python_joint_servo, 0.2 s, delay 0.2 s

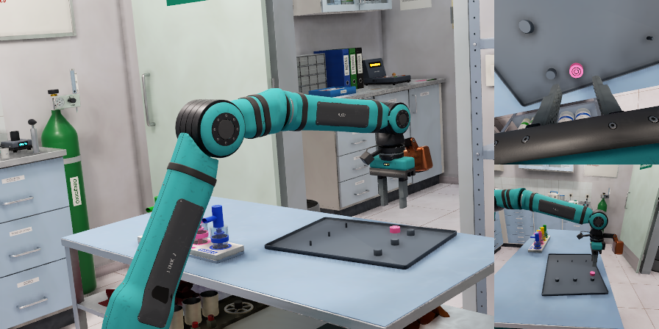R joints 14 24 76 0 79 -8, 876 -195 85, 1 0 -100, 9 100 1, 47. Camera -708 -1081 530, 74 65 -17, 65 -76 -8
arm.servo_j([0.237, 0.423, 1.321, 0.007, 1.387, -0.148])
arm.gripper.move(0.047)

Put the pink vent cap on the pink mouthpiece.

arm.servo_j([0.236, 0.431, 1.350, 0.006, 1.359, -0.147])
